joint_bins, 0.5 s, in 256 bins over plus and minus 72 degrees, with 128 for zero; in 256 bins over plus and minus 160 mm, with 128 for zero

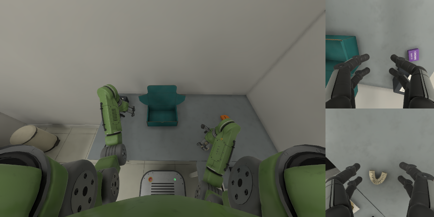R joints 26 -25 29 110 134 143 140, 352 -283 67, 11 13 -99, 78 -62 1, 90, tips 18 -53 147, 18 53 147, -18 53 147, -18 -53 147. L joints 12 4 28 89 126 153 19, 520 248 137, 14 -13 -98, 0 99 -14, 48, tips 18 32 147, 18 -32 146, -18 -32 146, -18 32 146. Torso joints 759. Base. Head 0 55. Camera 105 0 795, 57 0 -82, 0 -100 0

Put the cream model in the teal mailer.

132 127 124 131 131 124 136 180 128 130 128 128 127 128 128 128 128 128 129 128 128 128 128 128 128 128 128 97 128 128 128 128 128 128 128 128 128 128 128 128 128 128 128 128 128 128
